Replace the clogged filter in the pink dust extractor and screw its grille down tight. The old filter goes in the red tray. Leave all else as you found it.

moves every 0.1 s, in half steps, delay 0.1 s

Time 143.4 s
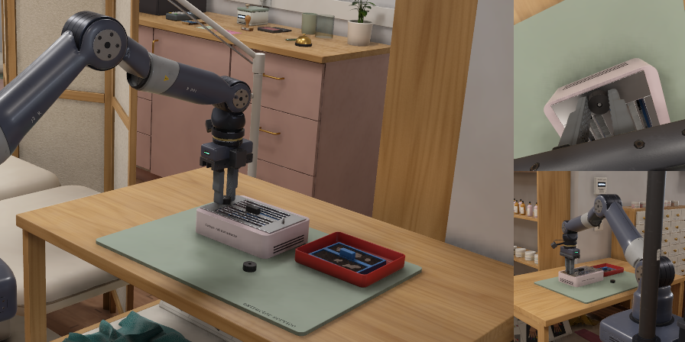C518 R492655685500600500572500569025e430565637

R501498498500588500500
R499498497500610500500
R499498497500614500500
R499498497500614500500
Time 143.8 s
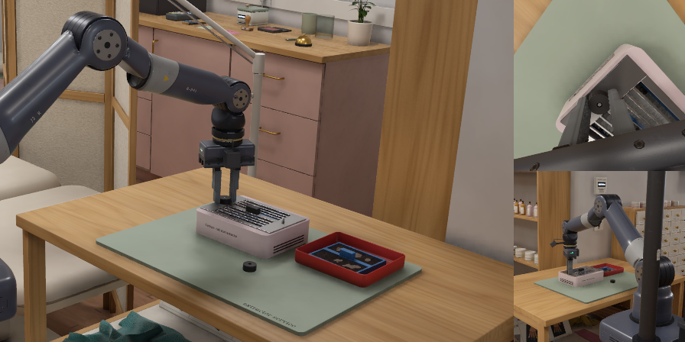C518 R492655685500600500597500523025e430565637

R499498497500612500500
R498498499500612500500
R498498499501614503500
R498498499501612503500
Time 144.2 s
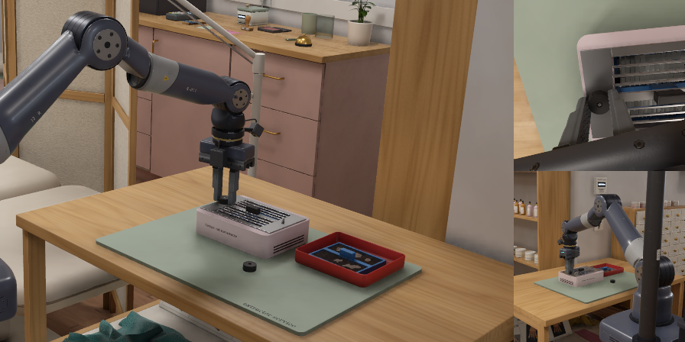C518 R492655685500600499582499442025e430565637

R498498499502612501500
R498498499502614501500
R498498499502608501500
R498498499502582501500
